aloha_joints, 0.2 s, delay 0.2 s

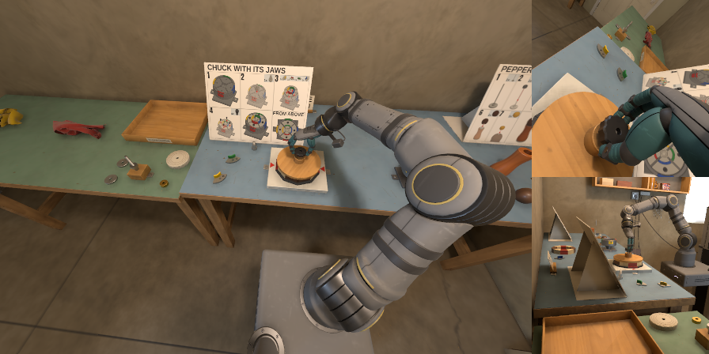R joints 50 28 58 95 14 60 -80, 479 81 955, -1 1 -100, 21 98 1, 36, tips 12 14 104, 18 62 105, 3 63 105. Torso joints 467. Base. Camera 12 164 1430, 59 5 -81, 8 -100 0
[0.866, 0.491, 1.020, 1.650, 0.248, 1.047, -1.403, 0.45, 0.012, 0.014, 0.104, 0.018, 0.062, 0.105, 0.003, 0.063, 0.105, 0.467, 0.000, 0.000, 0.000]

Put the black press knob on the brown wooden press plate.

[0.864, 0.495, 1.019, 1.649, 0.246, 1.047, -1.406, 0.51, 0.012, 0.011, 0.104, 0.018, 0.065, 0.105, 0.003, 0.065, 0.105, 0.467, 0.000, 0.000, 0.000]
